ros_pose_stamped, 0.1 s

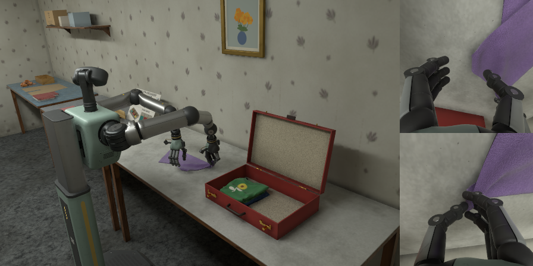R 678 -212 46, 14 9 -99, -2 100 9, 1, tips 0 -5 143, 23 2 145, 0 13 149, -23 2 145. L 500 -103 78, 2 -8 -100, 96 28 -1, 65, tips 0 42 145, 23 -41 146, 0 -41 147, -23 -41 146. Base. Camera -530 -1569 949, 59 72 -36, 76 -65 -6
right_pose: {position: {x: 0.6781, y: -0.2117, z: 0.0458}, orientation: {x: -0.009, y: 0.997, z: 0.045, w: 0.070}}
right_gripper: {position: 0.0008}
right_thumb: {thumb_x: 0.0000, thumb_y: -0.0052, thumb_z: 0.1431}
right_index: {index_x: 0.0230, index_y: 0.0017, index_z: 0.1447}
right_middle: {middle_x: 0.0000, middle_y: 0.0134, middle_z: 0.1487}
right_ring: {ring_x: -0.0230, ring_y: 0.0015, ring_z: 0.1447}
left_pose: {position: {x: 0.5003, y: -0.1026, z: 0.0777}, orientation: {x: 0.601, y: 0.798, z: -0.026, w: 0.029}}
left_gripper: {position: 0.0653}
left_thumb: {thumb_x: 0.0000, thumb_y: 0.0425, thumb_z: 0.1447}
left_index: {index_x: 0.0230, index_y: -0.0409, index_z: 0.1463}
left_middle: {middle_x: 0.0000, middle_y: -0.0405, middle_z: 0.1465}
left_ring: {ring_x: -0.0230, ring_y: -0.0410, ring_z: 0.1465}
base: {forward: 0.0000, left: 0.0000, turn_left: 0.000}

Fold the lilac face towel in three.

right_pose: {position: {x: 0.6782, y: -0.2119, z: 0.0457}, orientation: {x: -0.009, y: 0.997, z: 0.044, w: 0.070}}
right_gripper: {position: 0.0002}
right_thumb: {thumb_x: 0.0000, thumb_y: 0.0012, thumb_z: 0.1404}
right_index: {index_x: 0.0230, index_y: 0.0024, index_z: 0.1447}
right_middle: {middle_x: 0.0000, middle_y: 0.0017, middle_z: 0.1440}
right_ring: {ring_x: -0.0230, ring_y: 0.0013, ring_z: 0.1447}
left_pose: {position: {x: 0.5029, y: -0.1043, z: 0.0699}, orientation: {x: 0.596, y: 0.802, z: -0.022, w: 0.026}}
left_gripper: {position: 0.0699}
left_thumb: {thumb_x: 0.0000, thumb_y: 0.0455, thumb_z: 0.1447}
left_index: {index_x: 0.0230, index_y: -0.0439, index_z: 0.1463}
left_middle: {middle_x: 0.0000, middle_y: -0.0435, middle_z: 0.1465}
left_ring: {ring_x: -0.0230, ring_y: -0.0435, ring_z: 0.1465}
